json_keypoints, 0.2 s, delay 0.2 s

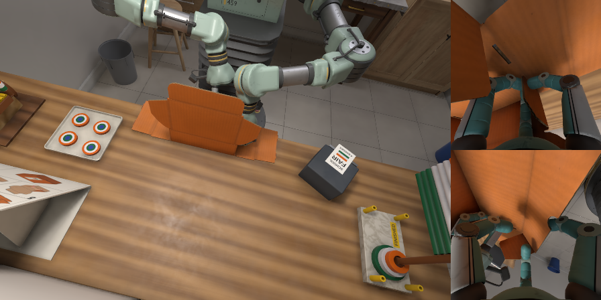R 454 22 39, 36 32 -87, -90 36 -24, 50, tips 0 -31 133, 31 20 135, -27 15 133. L 565 80 3, 22 -1 -97, 1 100 -1, 0, tips 0 11 130, 5 -4 131, -6 -4 131. Base. Camera 958 58 633, -50 -1 -87, -20 97 11
{"right": {"points": [409.8, -16.9, 144.0, 485.2, 9.3, 47.7, 422.0, 34.8, 30.8], "thumb": [0.0, -31.4, 132.8], "index": [31.4, 20.2, 135.0], "middle": [-26.6, 15.4, 132.8]}, "left": {"points": [538.6, 81.1, 120.3, 565.3, 90.1, 3.2, 565.2, 69.9, 3.4], "thumb": [0.0, 11.0, 130.4], "index": [4.7, -4.2, 131.1], "middle": [-5.7, -4.1, 131.3]}, "base": [0.0, 0.0, 0.000]}

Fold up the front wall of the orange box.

{"right": {"points": [438.2, -12.1, 168.4, 502.9, 13.6, 67.1, 454.3, 32.7, 55.1], "thumb": [0.0, -31.5, 132.8], "index": [22.2, 11.8, 129.9], "middle": [-26.7, 15.4, 132.8]}, "left": {"points": [539.6, 81.3, 103.3, 565.0, 97.6, -14.0, 564.7, 64.7, -14.0], "thumb": [0.0, -5.7, 118.9], "index": [-16.2, 9.8, 108.5], "middle": [15.8, 8.8, 109.3]}}
